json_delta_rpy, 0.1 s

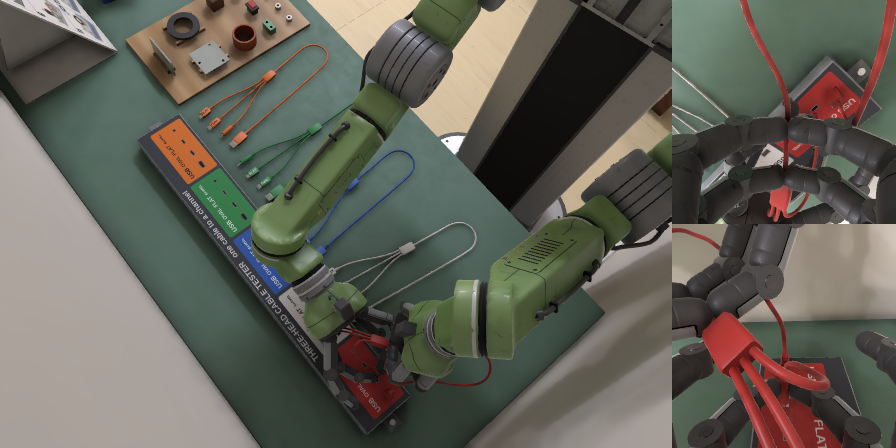R 619 20 76, 22 92 -33, 97 -23 0, 88, tips 18 -46 147, 18 58 147, -18 9 146, -18 -9 146. L 578 29 122, 8 -16 -98, 90 44 0, 0, tips 19 8 131, 18 -5 131, -18 -6 132, -18 8 132. Base. Camera 782 -5 980, -32 -17 -93, -61 79 6

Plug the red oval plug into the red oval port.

{"right": {"position": {"x": 0.8, "y": 1.8, "z": -1.9}}}
